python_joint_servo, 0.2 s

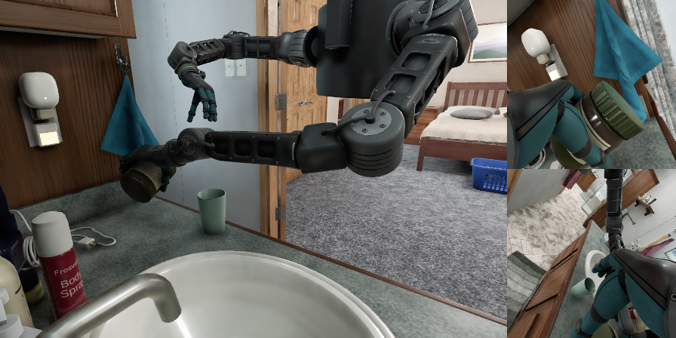R joints 109 67 -115 113 -44 56 91, 446 -189 262, 20 19 -96, -37 92 11, 96, tips 15 -12 123, 21 106 124, 4 106 125, -13 107 122. L joints 49 18 -68 78 43 -20 23, 626 -102 129, 23 -49 -84, -69 52 -50, 88, tips 14 4 124, 21 -102 125, 4 -95 125, -12 -97 122. Torso joints 397. Base. Camera 672 688 371, -39 -87 -29, -91 42 -2
right.servo_j([1.895, 1.166, -2.009, 1.966, -0.775, 0.977, 1.594])
right.gripper.move(0.096)
right.move_thumb(0.015, -0.012, 0.123)
right.move_index(0.021, 0.106, 0.124)
right.move_middle(0.004, 0.106, 0.125)
right.move_ring(-0.013, 0.107, 0.122)
left.servo_j([0.859, 0.320, -1.181, 1.366, 0.749, -0.356, 0.395])
left.gripper.move(0.088)
left.move_thumb(0.014, 0.004, 0.124)
left.move_index(0.021, -0.102, 0.125)
left.move_middle(0.004, -0.095, 0.125)
left.move_ring(-0.012, -0.097, 0.122)
torso.move(0.397)
base.move(0.000, 0.000, 0.000)

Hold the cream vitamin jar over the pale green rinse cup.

right.servo_j([1.903, 1.122, -2.006, 1.965, -0.771, 0.913, 1.690])
left.servo_j([0.751, 0.384, -1.064, 1.489, 0.661, -0.370, 0.554])
left.gripper.move(0.072)
left.move_thumb(0.018, -0.042, 0.121)
left.move_index(0.020, -0.082, 0.129)
left.move_middle(0.005, -0.086, 0.125)
left.move_ring(-0.012, -0.093, 0.122)
torso.move(0.399)
